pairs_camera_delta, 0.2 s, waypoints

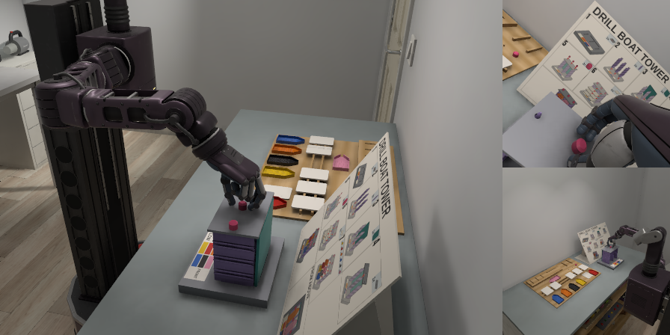R -17 63 812, 0 88 48, 97 11 -20, 25, tips 13 20 105, 20 58 106, 5 58 105, -9 35 52, -18 34 46. Base. Camera 1419, 1 -88 -47

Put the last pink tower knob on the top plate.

position x=+3 y=-6 z=+0 grip=+1 thumb thumb_x=+0 thumb_y=+0 thumb_z=+0 index index_x=+0 index_y=+0 index_z=+0 middle middle_x=+0 middle_y=+1 middle_z=+0 ring ring_x=+0 ring_y=+0 ring_z=+2 little little_x=+0 little_y=+0 little_z=+1 | base forward=+0 left=+0 turn_left=+0.0
